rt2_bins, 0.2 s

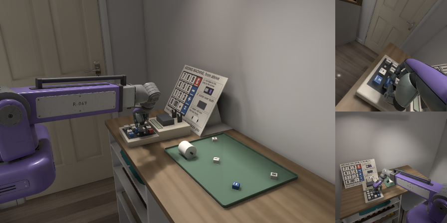R 519 263 62, -9 1 -100, 7 100 0, 0, tips 18 32 105, 18 61 105, 7 33 70, -8 29 64, -17 31 57. Base. Camera 163 -818 558, 40 85 -34, 90 -44 -4

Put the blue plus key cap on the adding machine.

0 128 128 127 128 127 127 255 128 128 128 128 128 128 128 128 128 128 128 128 128 128 128 128 128 128
